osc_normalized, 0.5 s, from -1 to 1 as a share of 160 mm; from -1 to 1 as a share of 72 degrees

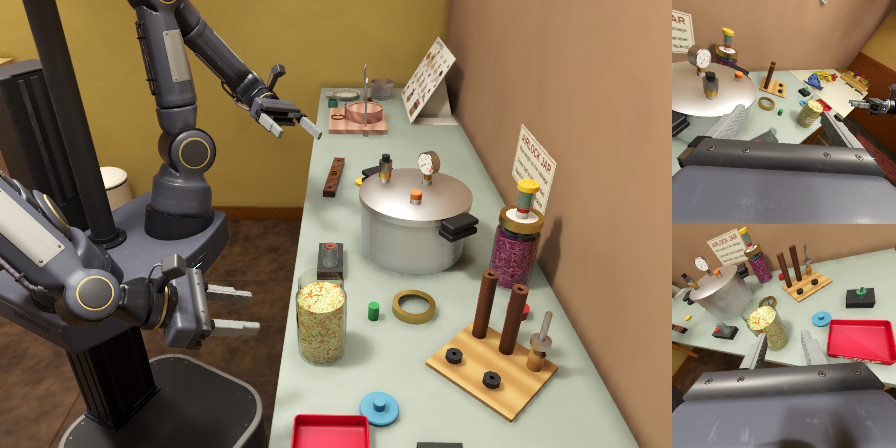R 488 -146 207, 52 73 -45, 71 -66 -24, 49. L 286 333 299, 89 -37 -25, -29 -91 29, 110. Base. Camera 888 -599 723, -41 75 -52, 88 48 0

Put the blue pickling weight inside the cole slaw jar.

[0.572, 0.244, -0.394, -0.136, 0.025, -0.048, 0.12, 0.002, 0.000, -0.001, 0.000, 0.000, 0.000, -1.00, 0.000, 0.000, 0.000]
